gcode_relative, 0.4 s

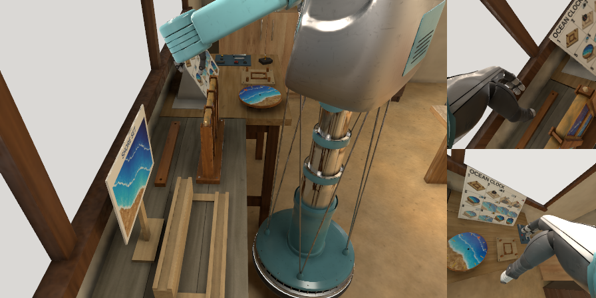R 390 -261 393, 0 0 -100, 100 0 0, 96, tips 15 -12 123, 21 106 124, 4 106 125. L 443 231 292, 5 2 -100, -93 -35 -5, 50, tips 15 -14 124, 21 -79 125, 4 -79 125. Base. Camera -344 923 761, 53 -58 -62, -74 -68 0

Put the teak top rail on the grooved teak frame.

T2 G91 G1 X-21.7 Y47.2 Z-23.9 A-2.8 B5.8 C14.3 S49.8
